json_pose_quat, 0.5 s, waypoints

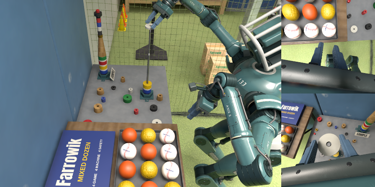R 572 -224 502, 59 38 -71, 54 -84 0, 55. L 345 249 346, 42 -6 -91, -13 -99 0, 24. Base. Camera 474 934 1030, 9 -75 -66, -99 -14 2
{"right": {"position": [0.572, -0.224, 0.502], "rotation": [0.108, -0.886, -0.262, -0.366], "gripper": 0.055}, "left": {"position": [0.345, 0.249, 0.346], "rotation": [0.014, 0.975, -0.065, 0.214], "gripper": 0.024}, "base": [0.000, 0.000, 0.000]}

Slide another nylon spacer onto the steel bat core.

{"right": {"position": [0.572, -0.224, 0.308], "rotation": [0.108, -0.887, -0.266, -0.363], "gripper": 0.041}}
